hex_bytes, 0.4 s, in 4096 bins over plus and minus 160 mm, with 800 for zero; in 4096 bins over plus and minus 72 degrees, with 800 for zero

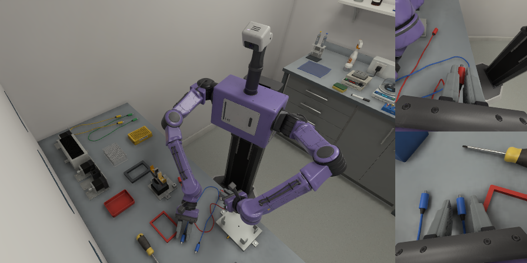R -34 1062 444, -17 67 -72, -97 1 24, 34. L 145 946 588, -37 58 73, 89 0 46, 13. Base. Camera 1933, 2 69 72, 100 -3 0

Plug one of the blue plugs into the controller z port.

7F68027FD800800800A36800800800800800800FFF800800800
